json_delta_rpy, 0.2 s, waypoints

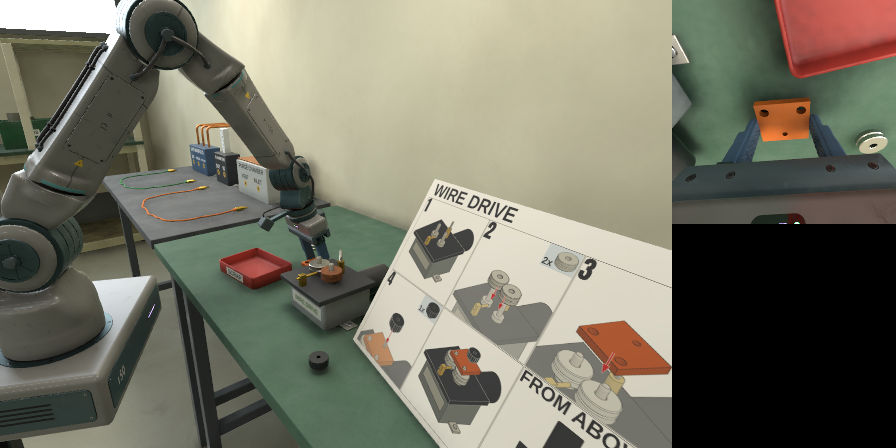R 531 207 877, 25 12 -96, -41 91 1, 59. Camera 419 -656 1256, 17 93 -32, 98 -19 -2

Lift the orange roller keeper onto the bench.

{"arm": {"position": {"x": 0.1, "y": 1.0, "z": -10.7}, "rotation": {"roll": -0.2, "pitch": -0.4, "yaw": 0.4}, "grip": 0.44}}
